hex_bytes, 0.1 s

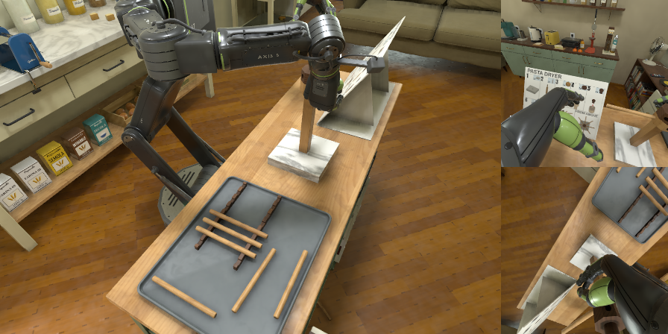R 205 409 673, 48 44 76, -28 90 -34, 0, tips 15 40 124, 24 53 125, 7 54 125, -10 40 62, -21 39 56. L 182 345 979, 1 76 -65, -100 1 -1, 96, tips 15 12 123, 21 -106 124, 4 -106 125, -13 -107 122, -28 -104 102. Base. Camera 1486, -2 70 72, 100 3 0

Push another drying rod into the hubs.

81E85C77B7C18007FCC838008008007F282F8028008008008008008007FF80C7F9800800800800800800000800800800800800800800800800800800800800800800800800800
